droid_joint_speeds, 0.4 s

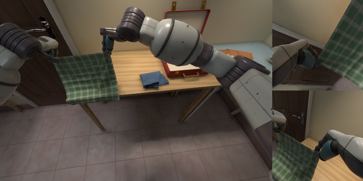R joints 93 31 -65 111 44 -67 64, 742 94 236, 6 37 -93, 95 27 17, 0, tips 20 51 153, 31 64 155, 4 57 153. L joints 63 56 -30 120 24 -84 21, 739 387 218, 22 44 -87, -97 16 -16, 0, tips 20 -53 153, 31 -65 156, 5 -59 152. Torso joints 435. Base. Head -6 54. Camera 210 -7 599, 58 -6 -81, -10 -99 0

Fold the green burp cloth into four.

[-0.04, -0.02, -0.01, -0.09, -0.03, 0.08, -0.05, 1.00, 0.000, 0.000, 0.000, 0.000, 0.000, 0.000, 0.000, 0.000, 0.000, -0.02, -0.04, -0.03, -0.08, -0.06, 0.07, -0.01, 1.00, 0.000, 0.000, 0.000, 0.000, 0.000, 0.000, 0.000, 0.000, 0.000, 0.000, 0.000, 0.000, 0.000, 0.00, 0.00]
